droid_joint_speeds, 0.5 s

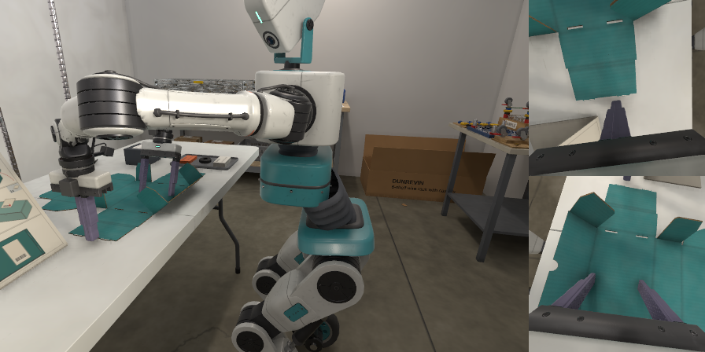R joints 80 25 -89 80 -85 67 -37, 521 -19 758, 1 38 -92, 100 -2 0, 100. L joints 100 47 -114 87 -82 74 -53, 514 291 764, 1 0 -100, -100 1 -1, 0. Torso joints 246. Base. Camera -34 842 1157, 19 -92 -33, -98 -21 2

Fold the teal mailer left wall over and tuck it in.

[0.00, 0.00, 0.00, 0.00, 0.00, 0.00, 0.00, 0.22, -0.08, -0.08, 0.01, -0.09, -0.01, -0.05, -0.04, 1.00, 0.000, 0.000, 0.000, 0.000]
